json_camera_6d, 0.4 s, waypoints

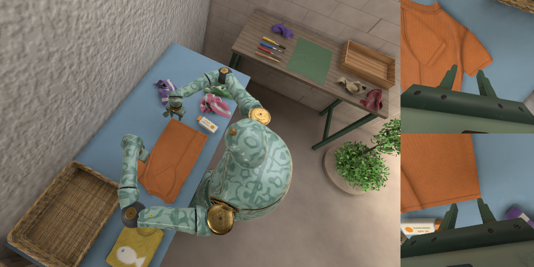R -153 -103 1223, -11 43 90, -90 -43 10, 46. L -320 134 1031, -11 43 90, -90 -42 9, 46. Base. Camera 1148, 12 -42 -90
{"right": {"position": [-0.153, -0.103, 1.223], "rotation": [-0.429, 0.794, -0.431, -0.897, -0.431, 0.099], "gripper": 0.046}, "left": {"position": [-0.320, 0.134, 1.031], "rotation": [-0.418, 0.799, -0.433, -0.901, -0.424, 0.089], "gripper": 0.046}, "base": [0.000, 0.000, 0.000]}

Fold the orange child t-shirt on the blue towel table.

{"right": {"position": [-0.161, -0.095, 1.250], "rotation": [-0.429, 0.794, -0.431, -0.897, -0.431, 0.098], "gripper": 0.038}, "left": {"position": [-0.345, 0.142, 1.076], "rotation": [-0.418, 0.799, -0.433, -0.902, -0.424, 0.088], "gripper": 0.043}, "base": [0.000, 0.000, 0.000]}
